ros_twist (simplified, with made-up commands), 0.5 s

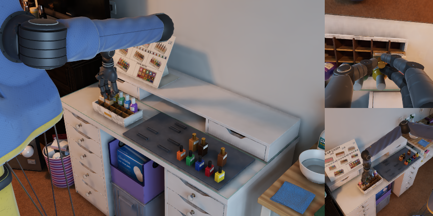R 746 137 110, 1 6 -100, 17 98 7, 3, tips 0 -13 176, 15 14 178, -15 12 177. Base. Camera -639 -1132 1136, 71 48 -51, 55 -83 -1

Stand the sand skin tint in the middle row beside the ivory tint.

twist: {linear: {x: 0.001, y: 0.000, z: 0.000}, angular: {x: 0.00, y: 0.00, z: 0.00}}
gripper: {position: 0.016}
thumb: {thumb_x: 0.000, thumb_y: -0.035, thumb_z: 0.009}
index: {index_x: 0.000, index_y: 0.027, index_z: 0.007}
middle: {middle_x: 0.000, middle_y: 0.027, middle_z: 0.007}
cmd_vel: {linear: {x: 0.000, y: 0.000}, angular: {z: 0.000}}
